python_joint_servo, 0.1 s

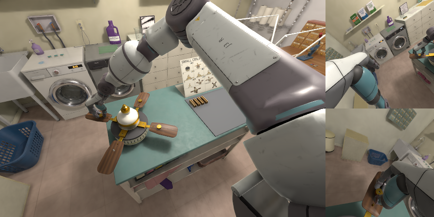R joints 119 12 -136 85 105 -13 10, 759 101 122, 1 0 -100, 57 83 0, 17, tips 21 36 153, 35 73 155, 9 74 154. L joints 13 84 45 125 89 -98 31, 454 478 557, 0 0 -100, -100 0 0, 119, tips 21 14 152, 30 -130 154, 6 -130 154. Torso joints 531. Base. Head -25 46. Camera 147 -33 689, 63 -29 -72, -42 -91 0
right.servo_j([2.078, 0.213, -2.371, 1.476, 1.830, -0.234, 0.171])
right.gripper.move(0.017)
right.move_thumb(0.021, 0.036, 0.153)
right.move_index(0.035, 0.073, 0.155)
right.move_middle(0.009, 0.074, 0.154)
left.servo_j([0.225, 1.458, 0.790, 2.181, 1.558, -1.704, 0.532])
left.gripper.move(0.119)
left.move_thumb(0.021, 0.014, 0.152)
left.move_index(0.030, -0.130, 0.154)
left.move_middle(0.006, -0.130, 0.154)
torso.move(0.531)
base.move(0.000, 0.000, 0.000)
head.move(-0.437, 0.804)

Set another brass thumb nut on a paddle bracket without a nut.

right.servo_j([2.028, 0.260, -2.283, 1.462, 1.853, -0.302, 0.036])
right.move_thumb(0.020, 0.036, 0.153)
right.move_index(0.034, 0.073, 0.154)
right.move_middle(0.009, 0.074, 0.153)
left.servo_j([0.226, 1.460, 0.791, 2.181, 1.559, -1.704, 0.534])
base.move(0.000, 0.000, -0.001)
head.move(-0.436, 0.804)
